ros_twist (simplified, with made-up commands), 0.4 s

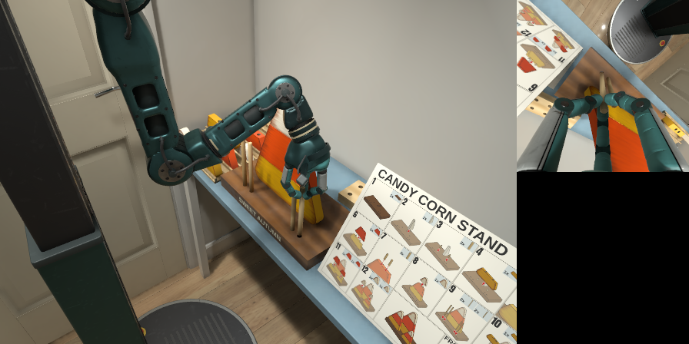R 359 -118 191, 1 6 -100, -29 96 5, 5, tips 0 -9 151, 10 6 151, -10 6 151. Base. Camera -55 -629 780, 39 67 -63, 86 -51 -2

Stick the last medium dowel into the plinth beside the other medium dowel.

twist: {linear: {x: 0.000, y: 0.001, z: -0.027}, angular: {x: 0.00, y: 0.00, z: 0.00}}
gripper: {position: 0.034}
thumb: {thumb_x: 0.000, thumb_y: 0.000, thumb_z: 0.000}
index: {index_x: 0.000, index_y: 0.000, index_z: 0.000}
middle: {middle_x: 0.000, middle_y: 0.000, middle_z: 0.000}
cmd_vel: {linear: {x: 0.000, y: 0.000}, angular: {z: 0.000}}
